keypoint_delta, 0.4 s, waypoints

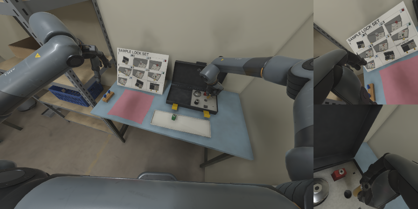R 373 533 505, -1 100 -1, 98 1 21, 11, tips 16 32 123, 25 61 125, 6 58 124, -14 42 57. L -256 300 426, 0 100 0, -4 0 -100, 96, tips 17 13 122, 29 -106 123, 6 -107 125, -18 -107 121. Base. Camera 644, 0 79 61, 100 0 0

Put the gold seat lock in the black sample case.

R502526506511500504489500500t502515495i499490496m500494497r500500500 L500500500
